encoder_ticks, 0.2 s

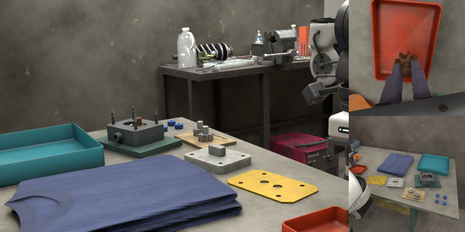R joints -114 99 83 87 81 97 76, 432 529 81, 1 0 -100, -76 -65 -1, 15. Torso joints 583. Base. Camera 696 1056 328, -5 -97 -22, -100 6 -6
749,3175,2996,3034,2973,3149,2913,15,583,0,0,2048

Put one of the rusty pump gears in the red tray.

747,3154,3016,3044,2993,3127,2909,0,583,0,0,2048
